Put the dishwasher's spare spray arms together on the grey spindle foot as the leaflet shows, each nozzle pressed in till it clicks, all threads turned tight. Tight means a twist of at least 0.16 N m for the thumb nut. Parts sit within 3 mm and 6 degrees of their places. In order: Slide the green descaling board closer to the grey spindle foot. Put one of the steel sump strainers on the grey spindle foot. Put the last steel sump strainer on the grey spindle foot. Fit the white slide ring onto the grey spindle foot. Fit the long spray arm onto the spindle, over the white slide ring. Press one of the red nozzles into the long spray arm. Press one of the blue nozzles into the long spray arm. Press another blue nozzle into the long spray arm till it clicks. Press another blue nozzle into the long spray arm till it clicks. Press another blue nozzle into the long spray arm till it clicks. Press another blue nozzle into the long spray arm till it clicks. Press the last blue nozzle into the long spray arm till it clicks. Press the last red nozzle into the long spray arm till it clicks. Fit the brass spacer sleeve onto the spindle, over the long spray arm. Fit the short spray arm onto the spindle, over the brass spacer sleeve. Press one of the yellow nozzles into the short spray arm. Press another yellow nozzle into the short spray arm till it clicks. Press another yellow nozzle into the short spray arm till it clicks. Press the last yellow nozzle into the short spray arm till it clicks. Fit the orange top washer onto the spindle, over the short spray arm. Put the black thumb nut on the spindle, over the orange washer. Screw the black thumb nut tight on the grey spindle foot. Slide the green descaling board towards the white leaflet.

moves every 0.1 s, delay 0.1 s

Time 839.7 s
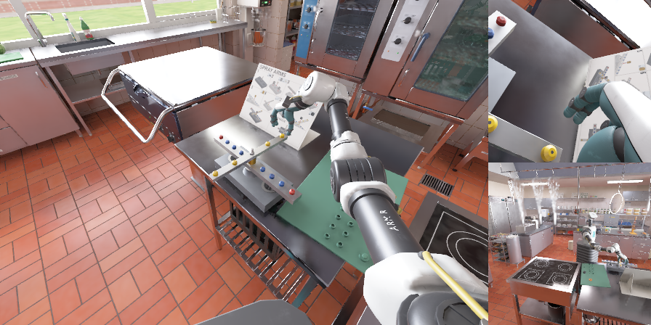C544 R533613414500600500443500582062t515508624i523585625m507586625r490540566l479539560e556583319 E483544

R499501499
hold
hold
R499509498
R498519499
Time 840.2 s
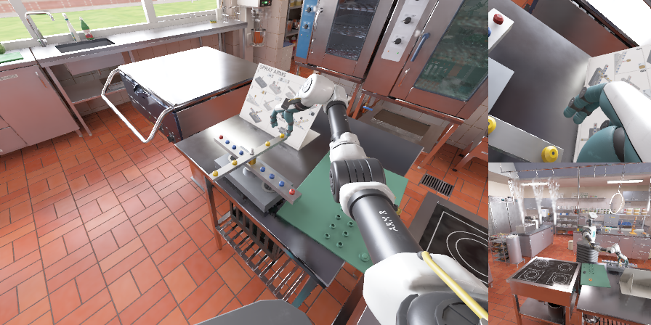C544 R533614414500600501444499583062t515508624i523585625m507586625r490540566l479539560e556584319 E483544

R498520499
R497511500500500500500
R497504500
R497499500
R498497500
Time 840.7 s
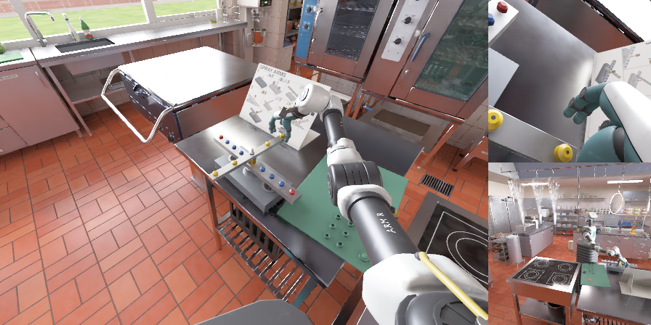C544 R532622415500600500444500583062t515508624i523585625m507586625r490540566l479539560e555585319 E483544

R498498501
hold
R499497499
R500492497
R501486496
